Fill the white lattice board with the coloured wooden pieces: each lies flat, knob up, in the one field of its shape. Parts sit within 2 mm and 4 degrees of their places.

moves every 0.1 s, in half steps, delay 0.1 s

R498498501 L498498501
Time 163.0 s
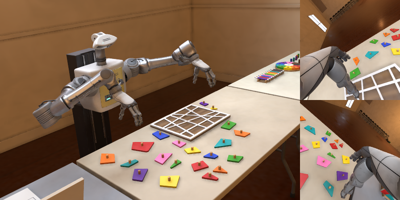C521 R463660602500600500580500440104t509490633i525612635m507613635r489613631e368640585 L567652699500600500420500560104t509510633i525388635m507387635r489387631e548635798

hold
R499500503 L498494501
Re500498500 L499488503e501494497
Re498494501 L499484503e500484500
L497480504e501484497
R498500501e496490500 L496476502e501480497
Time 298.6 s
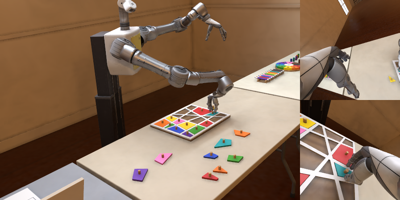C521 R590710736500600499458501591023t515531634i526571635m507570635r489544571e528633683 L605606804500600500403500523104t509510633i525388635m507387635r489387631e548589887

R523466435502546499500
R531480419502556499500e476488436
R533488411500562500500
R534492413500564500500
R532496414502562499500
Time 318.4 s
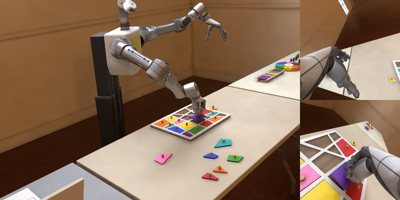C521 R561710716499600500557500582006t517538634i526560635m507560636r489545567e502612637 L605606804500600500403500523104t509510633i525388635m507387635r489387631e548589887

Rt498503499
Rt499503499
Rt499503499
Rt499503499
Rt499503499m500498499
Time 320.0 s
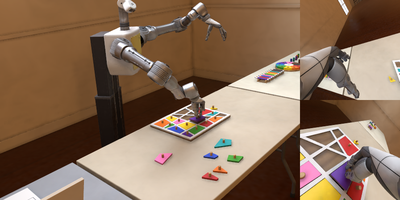C521 R560712716503600491556506583006t516538634i526559635m507560635r489545567e502614638 L605606804500600500403500523104t509510633i525388635m507387635r489387631e548589887

R497506504494500497500t499503499
R500504504t499503499
R500504504502500499500t499503499
R500506500508500502500t499503499
R500510496515500506500t499504499
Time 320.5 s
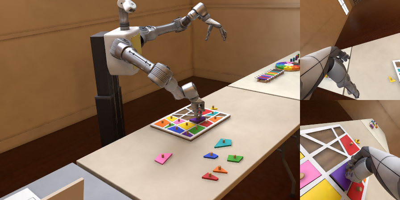C521 R561714717504599489556507583006t516537634i526559635m507560635r489545567e502617639 L605606804500600500403500523104t509510633i525388635m507387635r489387631e548589887

R501512493517500506500t499504500m500499500
R500510491515500506500t499504499
R499506494509500504500t499504499
Rt499504499
Rt499504499
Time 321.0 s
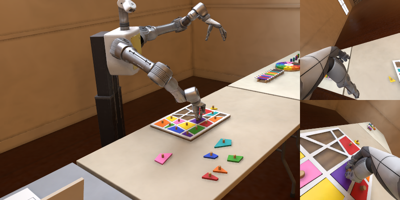C521 R561716716500600500555500583005t516538634i526559635m507560636r489545567e502615638 L605606804500600500403500523104t509510633i525388635m507387635r489387631e548589887

Rt499504499
Rt499502499
Rt500501500i500499500m500499500
Rt500499500i500501500m500501500
hold
Rt500499500i500501500m500501500
Rt500498500i500501500m500502500
Rt499496500i500504500m500504500
Rt499492500i500510500m500510500r500500501
Rt498490500i500512500m500509500r500499503
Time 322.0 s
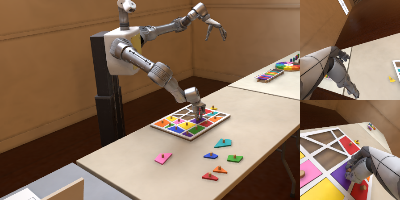C521 R561716715500600500555500583015t516534634i526565635m507566635r489545567e502615638 L605606804500600500403500523104t509510633i525388635m507387635r489387631e548589887

Rt499491500i500510500r500499504
Ri499506500m500501500
Ri500501500
Rt501503500i500497500r500500501
Rt501505500i500499500m500499500r500500499
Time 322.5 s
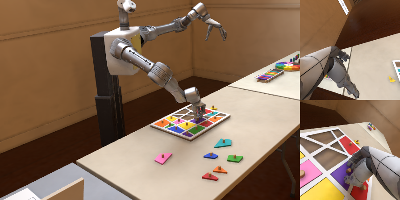C521 R561716716500600500555500583031t514525634i525574635m507571635r489544571e502615638 L605606804500600500403500523104t509510633i525388635m507387635r489387631e548589887

R498496501t500505500r500500498
R498480501t500504500m500499500r500500497
R498464496500502500500t500503500i500499500r500500497
R499456473500510500500
R501456447500518500500t500499500i500498500m500501500r500500504
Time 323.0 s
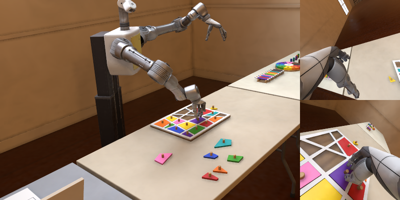C521 R561710713500600500558501582022t516532634i525572635m507569635r489544567e501611636 L605606804500600500403500523104t509510633i525388635m507387635r489387631e548589887

R501468419502528499500
R503482398500536500500r500500503
R504492386500540500500
R504496386500542500500
R505498388500542500500
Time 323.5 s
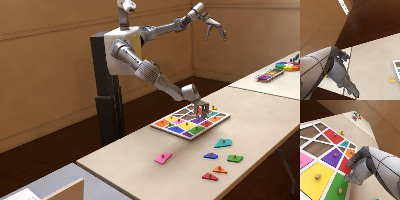C521 R562705687499600501581500559024t515531634i525571635m507570635r489544571e483609625 L605606803500600500403500523104t509510633i525388635m507387635r489387631e548589887

R505498388499540498500
R505500388499540498500
R505500388497542499500e461500487
R505498388497542499500
R506498390499540498500
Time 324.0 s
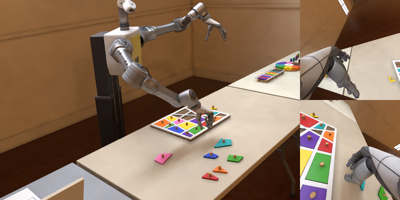C521 R564705656500600500597500524024t515531634i525571635m507570635r489544571e470609621 L604606803500600500403500523104t509510633i525388635m507387635r489387631e548589887

R505500388500540500500
R505498388500540500500
R506496390497540499500
R504500391497540499500
R506498390499540498500
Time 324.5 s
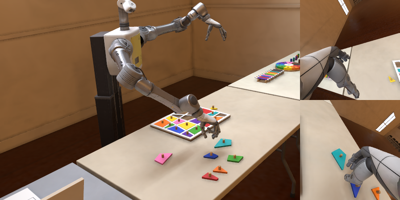C521 R566705626500600500599500487024t515531634i525571635m507570635r489544571e464610620 L604606803500600500403500523104t509510633i525388635m507387635r489387631e548589887

R506498390500542500500e514506504
R506498390498542501500e523506505
R507500389497540499500
R506504390497540499500
R506506394497540499500
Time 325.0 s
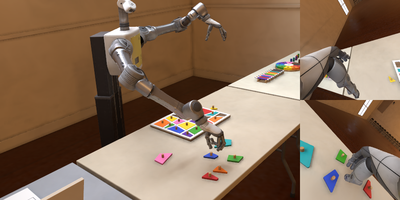C521 R567706595500600501587500450024t515531634i525571635m507570635r489544571e468612621 L605606803500600500403500523104t509510633i525388635m507387635r489387631e548589887

R505512410498534501500
R505516426498528501500
R504520450496520500500
R502520471496512500500
R500512488
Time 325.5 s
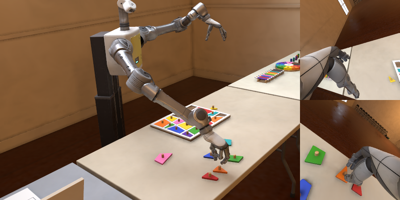C521 R568710577500600501574501432024t515531634i525571635m507570635r489544571e475618624 L605606803500600500403500523104t509510633i525388635m507387635r489387631e548589887

hold
hold
R497498504
R497498504500500500500
hold
R499502503t500503500i500498500m500497500
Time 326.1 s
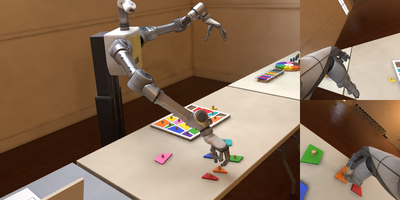C521 R568711576500600500573500431024t515531634i525571635m507570635r489544571e477620625 L604606803500600500403500523104t509510633i525388635m507387635r489387631e548589887

R500512504t501504500i500496500m500495500
R498522505t501504500m500495500
R498526505t501504500i500496500m500495500
R500522504i500496500m500495500
R499516503t500503500i500496500m500495500e518512513
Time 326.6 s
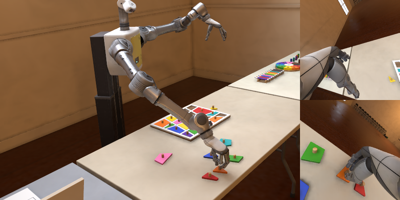C521 R569717577500600500573500432013t516536634i525566635m507564635r489544571e479625628 L605606803500600500403500523104t509510633i525388635m507387635r489387631e548589887

R497508504t501503500i500496500m500495500
R499500503t501504500i500496500m500495500
Rt500499500i500495500m500497500
Rt500502499i500499499m500499499
Rt500504499i500500499r500500498
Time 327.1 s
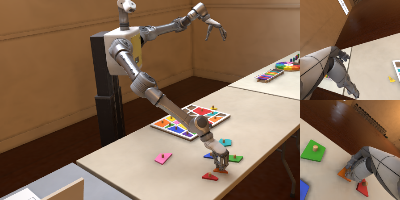C521 R569719577500600500573500432006t516537634i526561636m507558636r489544571e480625628 L604606803500600500403500523104t509510633i525388635m507387635r489387631e548589887

R496498502t501506499i500500499m500498499r500500497
Rr500500497
Ri499497500r500501497
hold
R498496505
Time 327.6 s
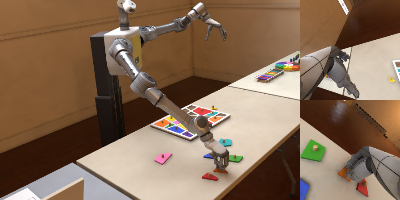C521 R569719577500600500573500432005t517539634i526562636m507558635r489544567e480625628 L604606803500600500403500523104t509510633i525388635m507387635r489387631e548589887

hold
hold
hold
R496480505
R497462511
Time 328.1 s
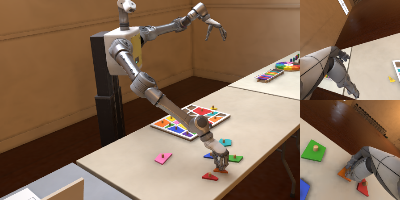C521 R569718577500600500573500432005t517539634i525562636m507558635r489545567e479624628 L605606803500600500403500523104t509510633i525388635m507387635r489387631e548589887

R495446528
R494440551
R491446578
R489458597
R488474607e481482490
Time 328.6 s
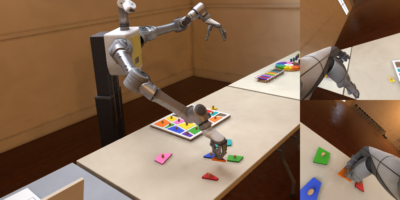C521 R568705590500600499573499431005t517539634i525562636m507558635r489545566e469615622 L604606803500600500403500523104t509510633i525388635m507387635r489387631e548589887

R487486610e488490495
R490494610e493502499
R488498611e504510503
R489500613e507516505
R489500613e513516507
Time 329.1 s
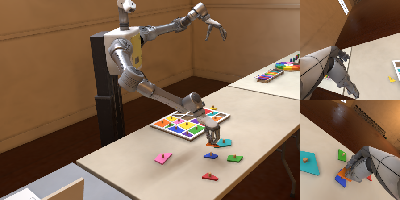C521 R565703618500600499573499431005t517539634i525562636m507558635r489545566e466615621 L605606803500600500403500523104t509510633i525388635m507387635r489387631e548589887

R489500613501498502500
R488498611
R488500611
R490500610e533530518
R489498609e539530522
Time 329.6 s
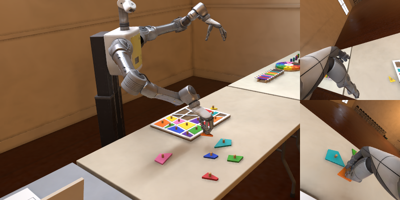C521 R563703645500600499573500432005t517539634i525562636m507558635r489545566e470620623 L605606803500600500403500523104t509510633i525388635m507387635r489387631e548589887

R489498609e541536525
R487500610500498500500e541542530
R488500611t500503499m500499500e547542536
R489498609e550544541
R489498609e553546546
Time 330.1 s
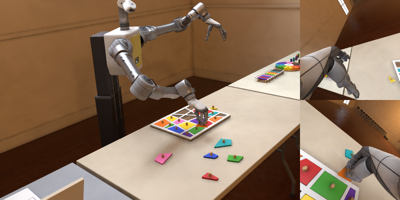C521 R560703678501600499574499432005t517539634i525562636m507558636r489545566e483632633 L605606803500600500403500523104t509510633i525388635m507387635r489387631e548589887

R489500609e554546552
R489500609e555544559
R489500609501498502500e554544564
R489498609e552544570
R489498609e551542577
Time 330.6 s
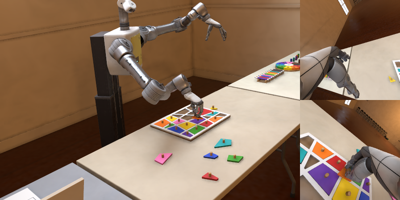C521 R557703707500600500574500433005t517539634i525562636m507558636r489545566e497645649 L605606804500600500403500523104t509510633i525388635m507387635r489387631e548589887

R489500609e550540582
R488508607e543540586
R487514605e537538587
R488518591e527532579
R491522571e519526563
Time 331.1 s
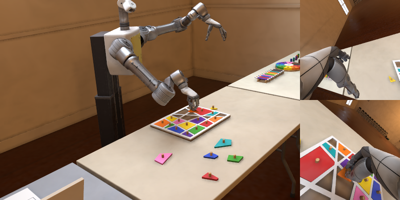C521 R555705736500600500574500433005t517539634i525562636m507558636r489545566e508655672 L605606804500600500403500523104t509510633i525388635m507387635r489387631e548589887

R493526545
R496524525502498499500
R496514509
R496504502
hold
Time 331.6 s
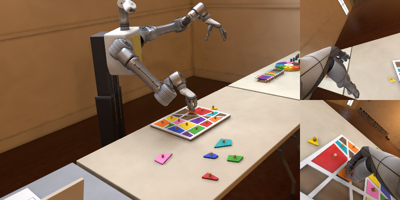C521 R554711745500600500575500434005t517539634i525562636m507558636r489545566e508658678 L605606804500600500403500523104t509510633i525388635m507387635r489387631e548589886

hold
R499498498
hold
R498500496
R499500494
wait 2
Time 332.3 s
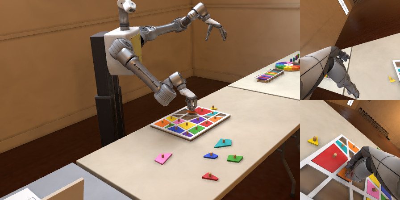C521 R554711744500600500575500434005t517539634i525562636m507558636r489545566e508658677 L605606804500600500403500523104t509510633i525388635m507387635r489387631e548589887

hold
R499502498503502494500
R498506496506502485500
R495508496506502483500
R493506495507500484500
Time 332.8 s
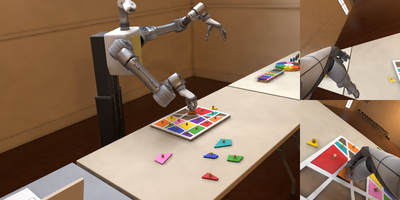C521 R554712744508600503574496433005t517539634i525562636m507558636r489545566e506660676 L605606804500600500403500523104t509510633i525388635m507387635r489387631e548589887

R494506497508500489500
R494506497503500494500
R492508498501500497500
R491506496500500500500
R495506498498500508500e509494504
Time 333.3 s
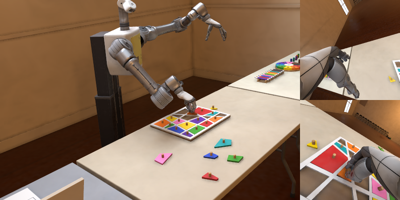C521 R553714744513599506574494433005t517539634i525562636m507558636r489545566e503661674 L605606804500600500403500523104t509510633i525388635m507387635r489387631e548589887

R501506502493500516500
R506506503492500518500
R506506503493500516500
R503502501494500510500
R499500498
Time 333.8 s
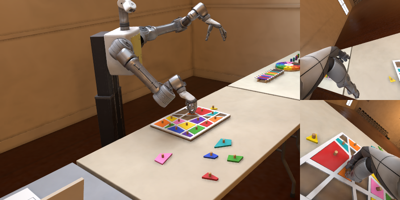C521 R554716744501600500574500433005t517539634i525562636m507558636r489545566e506660677 L605606804500600500403500523104t509510633i525388635m507387635r489387631e548589887

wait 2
Rt500502500i500499500
Rt500501500i500501500
Rt500499500m500501500
Ri500501500
Rt500499500i500501500m500502500
Rt500498500i500502500m500502500
Rt499494500i500506500m500506500
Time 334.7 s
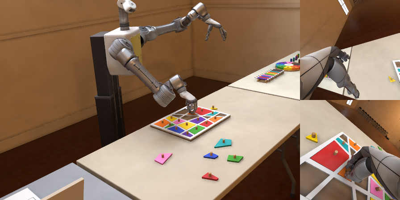C521 R554716744500600500574500433008t516537634i525563636m507559636r489545566e507660678 L605606804500600500403500523104t509510633i525388635m507387635r489387631e548589887

Rt498490500i500510500m500512500r500499502
Rt498489500i500510500m500510500r500499504
Ri500508500
Rt500500499
Rt501504500i500502500r500500501
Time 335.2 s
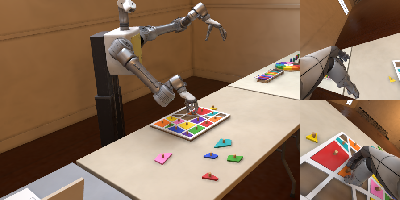C521 R554716744500600500574500433030t515526634i525574635m507570635r489544570e507660678 L605606804500600500403500523104t509510633i525388635m507387635r489387631e548589887

R497490499t501505500i500500499
R497472499i500499500r500500501
R499458487i500497500
R501454465500498500500i500496501e505472463
R505460434e495464437
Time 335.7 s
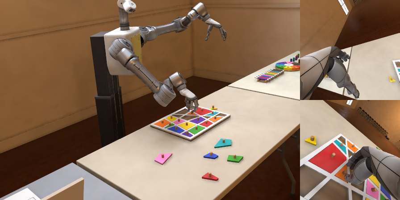C521 R554709741500600500574500433024t515531634i525572635m507571636r489544571e507657674 L605606804500600500403500523104t509510633i525388635m507387635r489387631e548589887

R506474408500498500500e477462417
R506486394500496500500e465460407
R506492390500496500500e459456409
R506496390500496500500e455454413
R506498391e451452420
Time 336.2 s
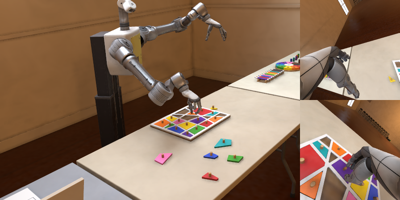C521 R556705714500600500577500436023t515531634i525570636m507571636r489544571e498646651 L605606804500600500403500523104t509510633i525388635m507387635r489387631e548589887

R506498391500498500500e448452426
R507498389500496500500e446450431
R507498389e446450439
R506498391499496498500e448450447
R506498391e449452453
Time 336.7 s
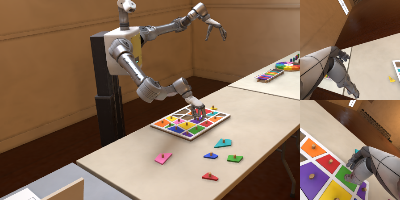C521 R558705684500600500579500438023t515531634i525570636m507571636r489544571e484632633 L605606803500600500403500523104t509510633i525388635m507387635r489387631e548589887

R506498391500496500500e450456459
R506498391e453456464
R506498391499498498500e459456470
R506498391499496498500e463458475
R506498391
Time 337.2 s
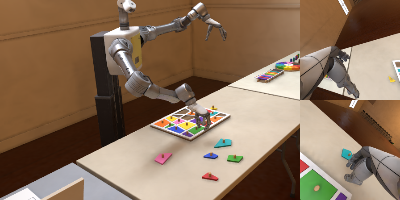C521 R561705655499600500581500441023t515531634i525570636m507571636r489544571e471620624 L605606803500600500403500523104t509510633i525388635m507387635r489387631e548589887

R506498391500496500500
R506498391
R507500393501498497500e484476491
R507506393499496498500
R505510401
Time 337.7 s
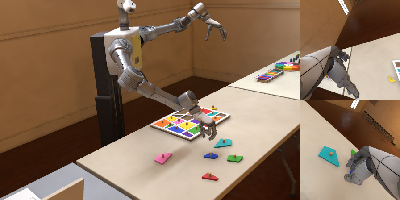C521 R563706628499600501582501443023t515531634i525570636m507571636r489544571e466614621 L604606803500600500403500523104t509510633i525388635m507387635r489387631e548589887

R505514417499498498500
R503518439
R501520461
R499516482
R499508494
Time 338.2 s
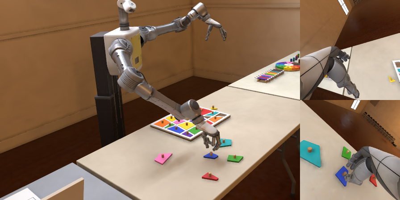C521 R564711610500600500583500445023t515531634i525570636m507571636r489544571e466615621 L605606803500600500403500523104t509510633i525388635m507387635r489387631e548589887

hold
hold
R497496504500498500500
hold
hold
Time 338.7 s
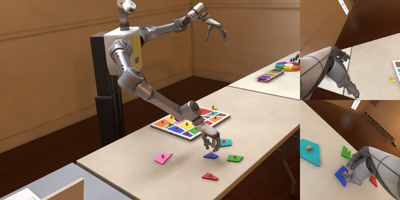C521 R564711610500600500584500445023t515531634i525570636m507571636r489544571e465616621 L604606803500600500403500523104t509510633i525388635m507387635r489387631e548589887

R499508503t500502500i500495500m500496500
R500518504t501504501i500494500m500495500
R500524504i500493500m500494500
R499526503t501505500i500493500m500494500
R498522501t501506500i500493500m500494500
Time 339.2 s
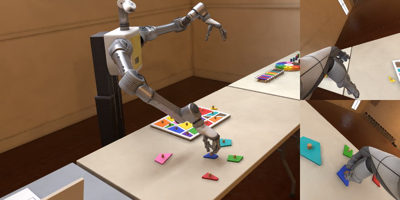C521 R564716610500600500584500445013t516535635i525564636m507565636r489544571e466618622 L605606803500600500403500523104t509510633i525388635m507387635r489387631e548589887

R498514501t501506500i500493500m500494500
Rt500501499i500494499m500494499
Rt500505498i500497498m500498498r500500499
Rr500500497
Rm500500499
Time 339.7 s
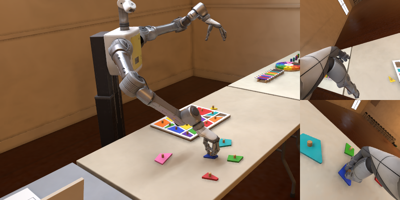C521 R564719610500600500584500445005t516538634i526557635m507560635r489544570e467621623 L605606803500600500403500523104t509510633i525388635m507387635r489387631e548589887

Ri499499500r500500497
hold
hold
R498498501
R499498503
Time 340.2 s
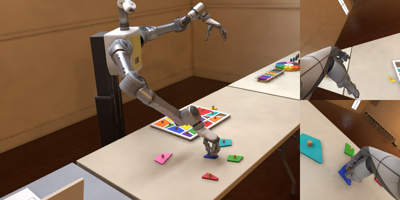C521 R564719610500600500584500445005t517538634i526558636m507561635r489544567e467621623 L604606803500600500403500523104t509510633i525388635m507387635r489387631e548589887

R497498504
hold
hold
hold
R499480503e508484498
R500462509
